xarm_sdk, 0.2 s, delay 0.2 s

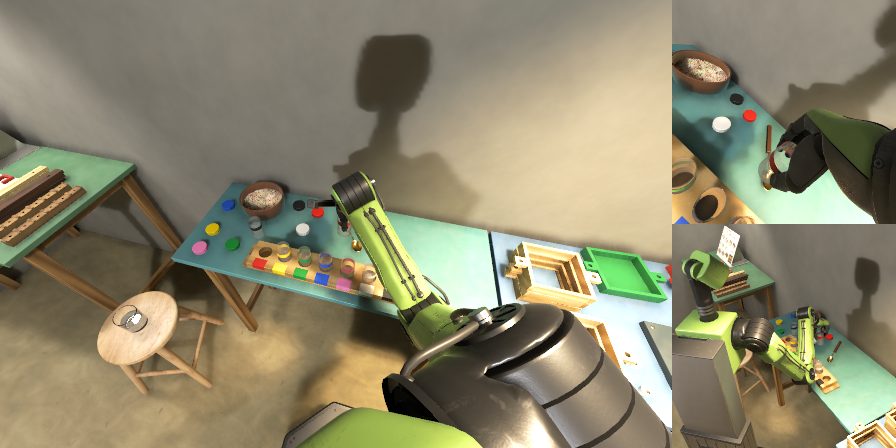R 519 -300 168, 0 0 -100, 83 -55 0, 32, tips 15 22 125, 24 69 125, 6 69 125, -10 42 56. Base. Head -30 49. Camera 117 -40 702, 57 -33 -75, -50 -87 0
arm.set_servo_cartesian([518.7, -300.1, 168.0, -179.9, 0.1, 56.3])
arm.set_gripper_position(285)
arm.move_thumb(15.2, 21.6, 124.5)
arm.move_index(24.1, 68.9, 125.4)
arm.move_middle(6.2, 68.6, 125.4)
arm.move_ring(-9.8, 42.1, 55.9)
base.move(0.0, 0.0, 0.0)
head.move(-30.1, 49.0)

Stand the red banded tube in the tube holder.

arm.set_servo_cartesian([570.5, -201.6, 168.3, -179.9, 0.0, 80.2])
arm.set_gripper_position(157)
arm.move_thumb(16.1, 40.3, 120.5)
arm.move_index(22.7, 59.3, 123.2)
arm.move_middle(6.0, 59.1, 122.3)
arm.move_ring(-9.8, 42.1, 55.8)
head.move(-30.0, 49.0)
